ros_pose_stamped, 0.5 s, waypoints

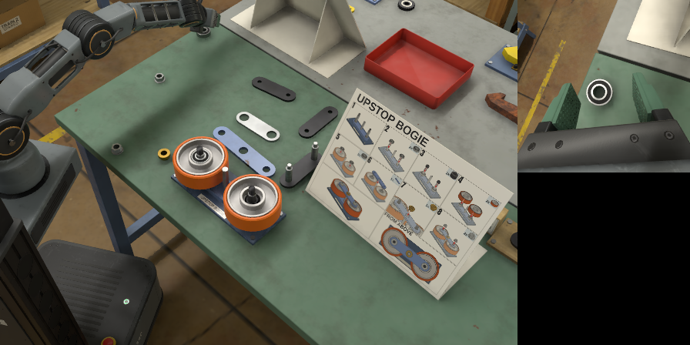R 752 -286 74, 76 0 -65, -1 -100 -2, 69. Base. Camera -725 -828 1229, 61 15 -78, 24 -97 0
pose: {position: {x: 0.7518, y: -0.2859, z: 0.0742}, orientation: {x: -0.909, y: 0.010, z: -0.416, w: 0.005}}
gripper: {position: 0.0686}
base: {forward: 0.0000, left: 0.0000, turn_left: 0.000}

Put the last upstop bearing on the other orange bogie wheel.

pose: {position: {x: 0.7701, y: -0.2714, z: 0.0325}, orientation: {x: -0.909, y: 0.010, z: -0.416, w: 0.005}}
